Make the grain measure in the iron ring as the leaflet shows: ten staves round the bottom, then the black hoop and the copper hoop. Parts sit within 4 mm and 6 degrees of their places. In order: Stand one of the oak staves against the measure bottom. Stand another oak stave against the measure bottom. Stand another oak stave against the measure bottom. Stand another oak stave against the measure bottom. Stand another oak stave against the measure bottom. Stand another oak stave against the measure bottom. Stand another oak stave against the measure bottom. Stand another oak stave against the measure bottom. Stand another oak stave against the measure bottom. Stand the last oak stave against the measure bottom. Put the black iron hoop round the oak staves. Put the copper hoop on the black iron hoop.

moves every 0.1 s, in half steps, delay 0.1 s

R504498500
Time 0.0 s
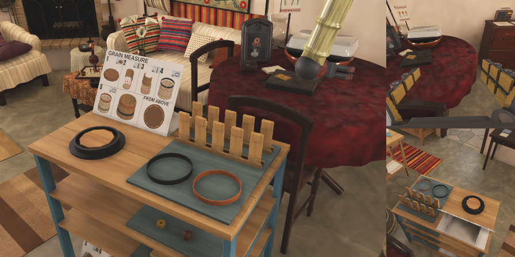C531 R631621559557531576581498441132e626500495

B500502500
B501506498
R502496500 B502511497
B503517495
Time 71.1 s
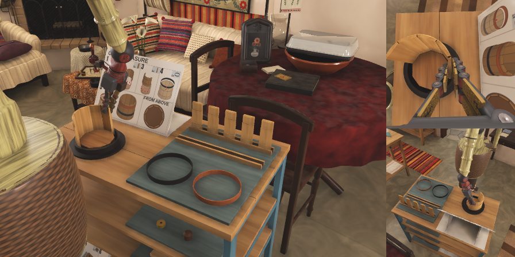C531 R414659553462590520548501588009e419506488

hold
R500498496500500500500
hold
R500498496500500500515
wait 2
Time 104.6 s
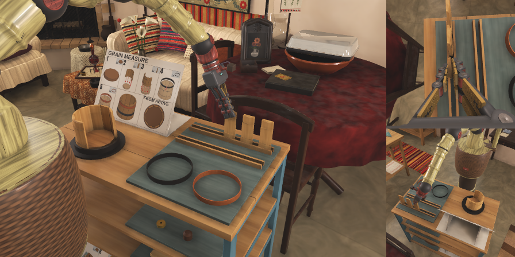C531 R535658542537590478449500414009e454532491

R480432493500498500500
R459424488502494500500
R427438481502490498500
R401462476502488498500
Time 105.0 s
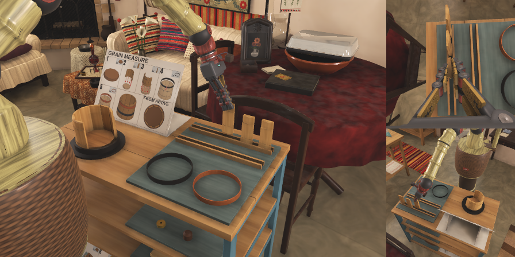C531 R531647541538590479451501413009e451521489

R385486473502486498500
R385494475502486500500
R387500473502486500500
R389500471502486500500
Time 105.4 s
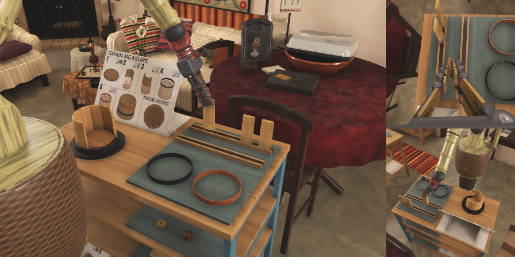C531 R511643536542590485460504409009e439505485

R386500469504484500500
R384500469504484502500
R387500471504486502500
R389500471502486500500
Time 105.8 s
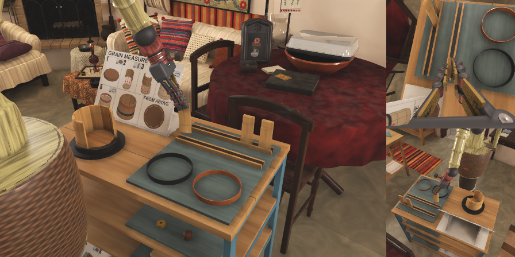C531 R488643531544589493470507405009e426496481

R389500471502486500500
R387500471504484500500
R387500471504486502500
R388500469504486502500
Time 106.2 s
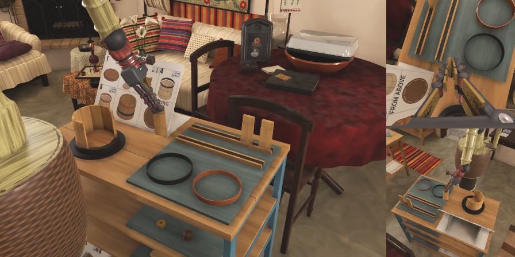C531 R465643526545589499480509402009e414491476

R389500471504486502500
R389502471504484502500
R389504471504484502500
R389504473504484502500
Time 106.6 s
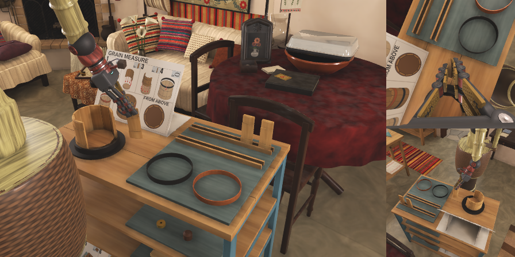C531 R443644520545589507490512401009e401488470

R387508477504484502500
R389514481504486502500
R401520484502486502500
R417522488502486502500
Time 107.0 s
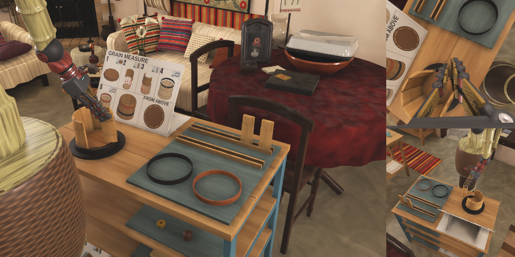C531 R420646515545588514501515401009e388488464

R442518495502486502500
R464512498504490502500
R484504499
hold
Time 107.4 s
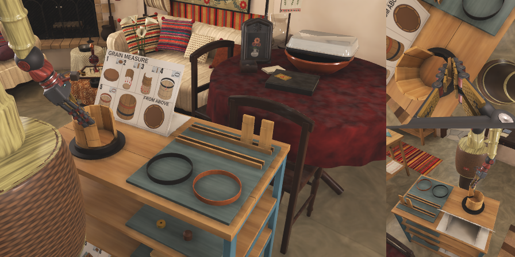C531 R407650514543588519510517402009e382491462

hold
hold
R500500504498500500500
R500502508
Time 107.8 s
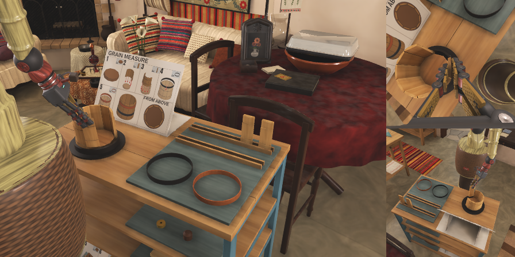C531 R406650514542588520510518402009e381491462

R500508510
R500512504500500502500
R500510500
R500506498
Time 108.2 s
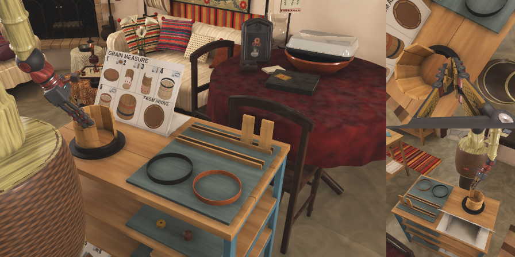C531 R406652516542589519510516402009e381493465

R500502496500500500500
R500500494496500498500
R500500506486500499500
R499500518478500497500
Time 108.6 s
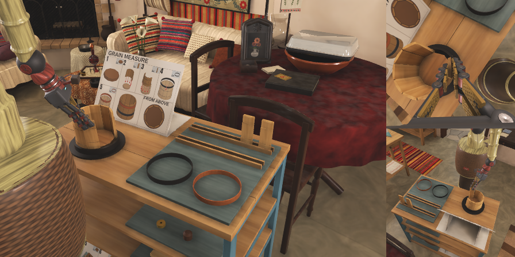C531 R406654516542589518510516402009e381494466

R499504524478500497500
R499510518482500499500
R500514508
R500516500498500500500
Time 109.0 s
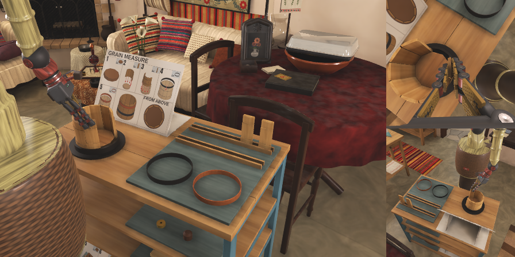C531 R406655520543590505510501401009e380495479

R500514496
R500510498
hold
hold
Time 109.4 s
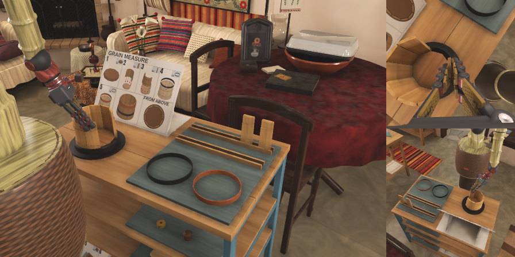C531 R406658521544590504510500401009e380497481

hold
R502506498500500502515
hold
hold
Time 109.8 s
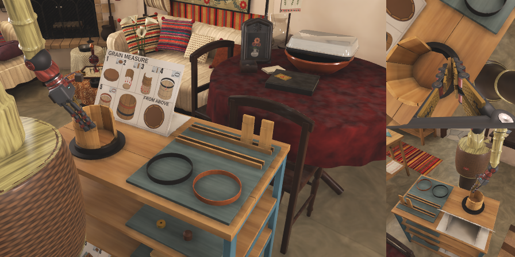C531 R406658521544590503510499401009e380497482

hold
hold
hold
R500494496
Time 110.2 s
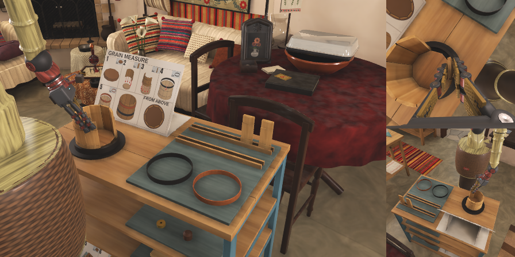C531 R406659521543590503510499401018e380498482

hold
R500484496
R500466498
R508442500500500500508
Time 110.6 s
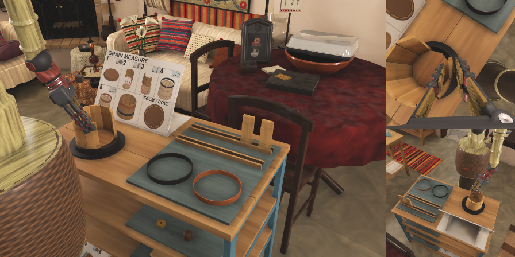C531 R406658521543590504510499401024e380497482

R522422497500504500500
R552424500500508500500
R586446504500512498500
R610472505500514498500
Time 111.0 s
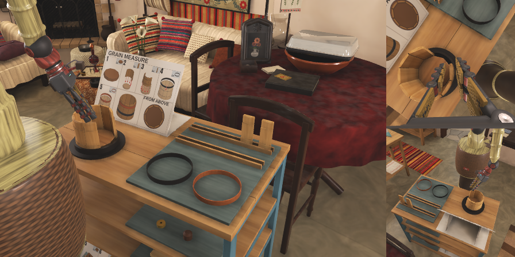C531 R410645521543590503508500400026e383487475

R621488509500514498500
R621494509500514498500
R620496507500514498500
R618494505500514498500
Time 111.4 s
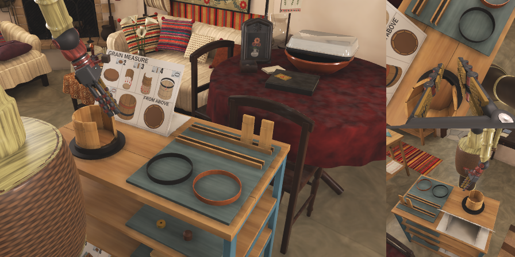C531 R433642523543590499499499400032e396486476

R620496505500514498500
R620496507500514498500
R620498507502514498500
R620496507502514496500
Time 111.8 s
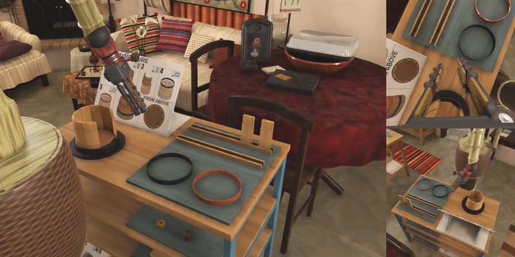C531 R456642525542590494489499401032e410489478

R620498507502514496500
R621496509500514498500
R620496507500514498500
R620496507500514498500
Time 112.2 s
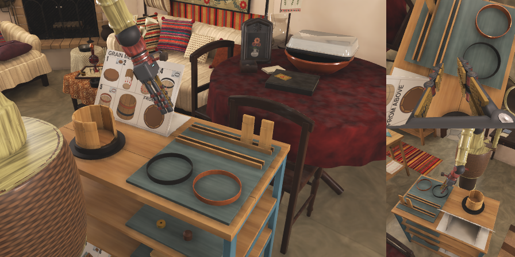C531 R480642527542590490479499402032e423493480

R620498507502514498500
R620496507502514498500
R620496507502514498500
R618496507500514498500
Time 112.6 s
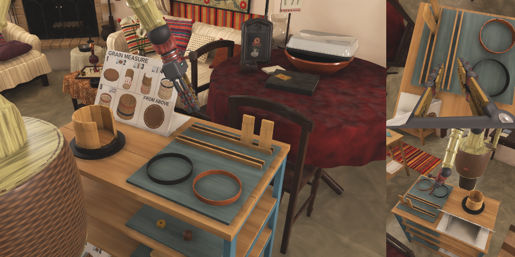C531 R504642529541590486469499405032e436500481

R618498507500514498500
R618498507500514496500
R618498507502514496500
R610502505502512498500
